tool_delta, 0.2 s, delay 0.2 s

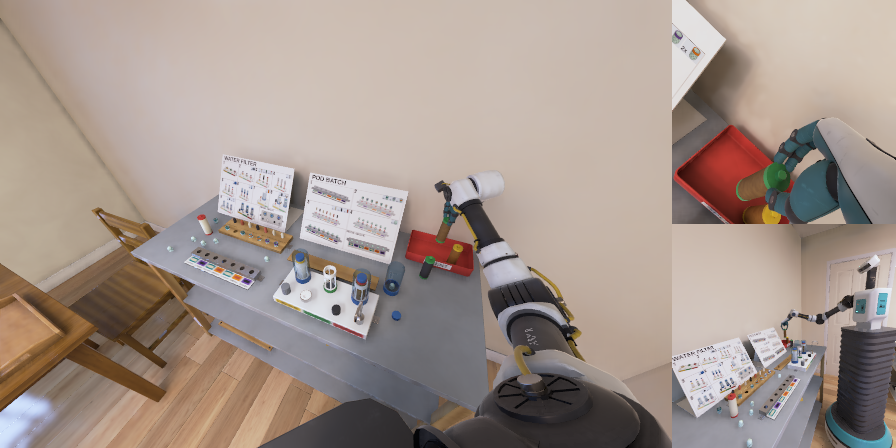R 399 500 618, 0 100 -1, 23 1 97, 26, tips 16 26 124, 23 68 125, 6 67 125, -10 43 56, -22 42 51. Base. Head -22 40. Camera 723, 0 64 76, 100 0 0

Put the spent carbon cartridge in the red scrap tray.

R499504585499500500485t502518495i499490497m500492498r500500500l500500500 B500500500 E500500
